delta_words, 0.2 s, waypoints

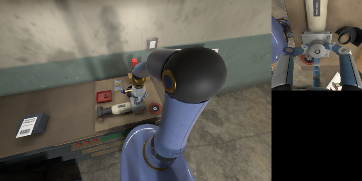R 13 576 378, -1 100 1, 29 -1 96, 39, tips 0 -27 146, 26 15 147, -23 13 146. Base. Head -14 52. Camera 697, 0 78 62, 100 0 0

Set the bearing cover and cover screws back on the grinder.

R down 10 tipnear 1 close 14t500509497i487491494m511493495 B500500500 E499500
